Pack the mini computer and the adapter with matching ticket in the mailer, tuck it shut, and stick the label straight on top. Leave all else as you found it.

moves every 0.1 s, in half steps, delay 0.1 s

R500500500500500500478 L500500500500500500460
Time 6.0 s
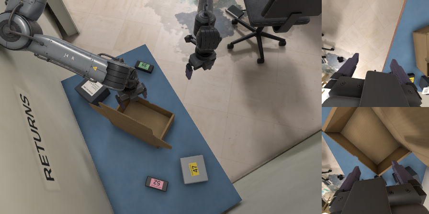C568 R466713344500600500412500453094e398617355 L537706375500600500412500453094e545661464

R523504511499490497500 L522500504497500497460
R559510532496474494500 L553500512492500493460
R583516545493464491500 L574500518490498492460
R588518550491462490500 L578500520491498490460
R583514545491462490500 L575498517489500489460
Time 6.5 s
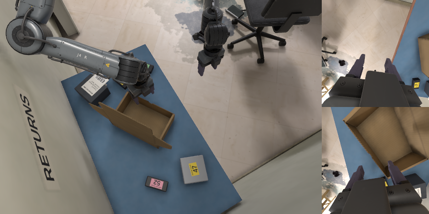C568 R479716351505600497423502436072e404621355 L549706377505600494412502452054e549662469

R584514544490462492500 L576498515489500489467
R585516546490462492500e558524499 L577498517489498489500
R588514545488464491500e560522500 L577498517488498491500
R584514544488464493500e561522503 L575500517490498492500
R581516545488464493500 L575500517491498490500
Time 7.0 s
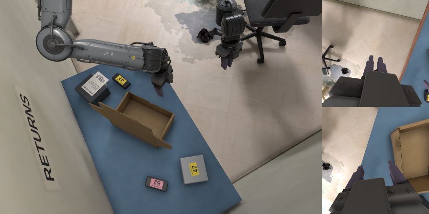C568 R503720363515598490451499413072e419629355 L570705382514598484413505451014e556661480

R562510533491474494500 L557498514493500491500
R526504515496488499500 L523500507
L501500498498500499500
hold
hold
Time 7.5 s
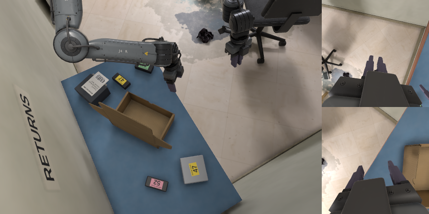C568 R513722369519597488466495406072e429633356 L580705384519596480413507451014e557661484

B500500497
B500500490
B500499479
B500499469
B500499459
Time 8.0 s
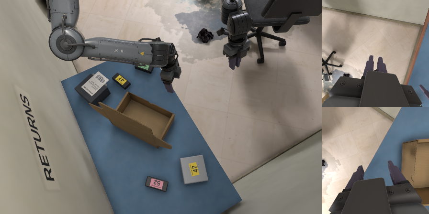C568 R509722368519597487462495408072e426632358 L576705380518596479411507454014e558661482

B500499450
B500498443
B500498436
B500498431
B501498427
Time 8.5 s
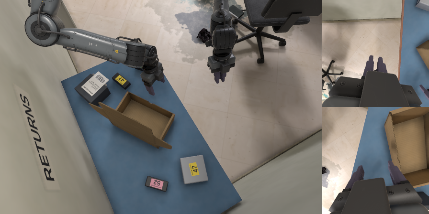C568 R488722364516597483443495418072e406632371 L556705362513596476404507475014e561661467

B501498424
B500498422
B500498422
B500498425
B501498428
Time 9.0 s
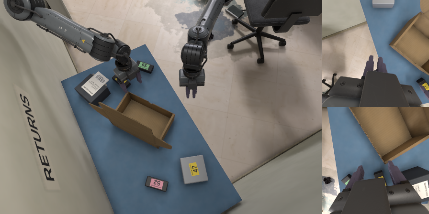C568 R459722367510597480421496439072e383632398 L524705344506596473400507504014e559661443

B501498431
B500498436
B500498444
B500498452
B500499460
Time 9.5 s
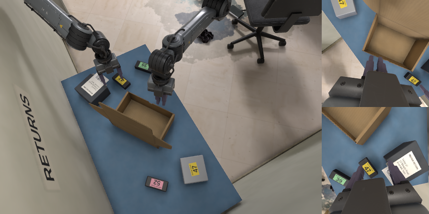C568 R437722375505597478409496460072e370632425 L494705338499596473404507528014e552661424

B500499469
B501500479
B501500490
hold
hold
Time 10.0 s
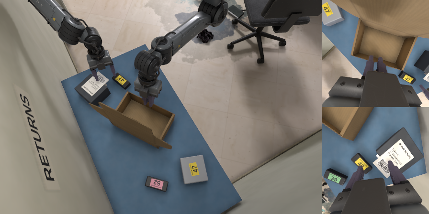C568 R430722379503597477405495468072e367632437 L483705337496596473407507536014e547661417

hold
hold
hold
R500498500 L500502500
Re498508499 L500510500e500510500
Re496516499 L500520500e500522500
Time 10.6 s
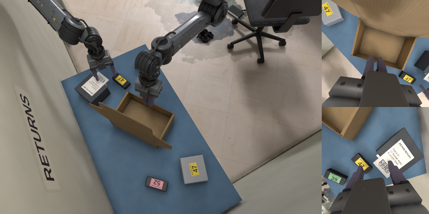C568 R430722379503597477405495468072e367632437 L483705337496596473407507536014e547661417

Re495522496 L500528500e500530500
Re494522493 L500530500e500532500
Re494524493 L500532500e500534500
Re497524492 L500532500e500534500
Re498522493 L500530500e500530500
